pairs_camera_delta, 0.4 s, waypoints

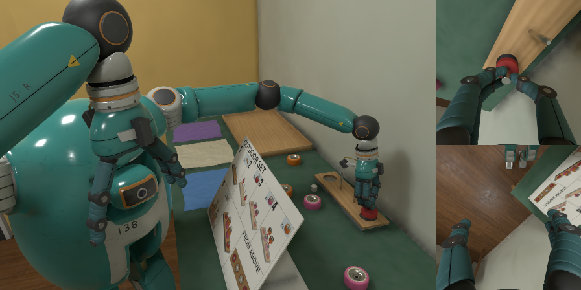R -109 81 441, 9 90 43, 57 -41 71, 126, tips 0 -75 146, 12 74 147, -12 74 147. L 457 172 924, 20 94 29, 77 -34 55, 5, tips 0 11 145, 12 -10 146, -12 -12 147. Base. Camera 667, -9 -90 -43

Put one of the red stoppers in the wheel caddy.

R: position x=+0 y=+0 z=+0 rotation rx=-0.3 ry=+0.3 rz=-0.6 | L: position x=+1 y=+8 z=+4 rotation rx=+0.1 ry=+0.8 rz=+0.0 grip=-5 thumb thumb_x=+0 thumb_y=-9 thumb_z=-4 index index_x=+0 index_y=+7 index_z=-3 middle middle_x=+0 middle_y=+10 middle_z=-4 | base forward=+0 left=+0 turn_left=+0.0
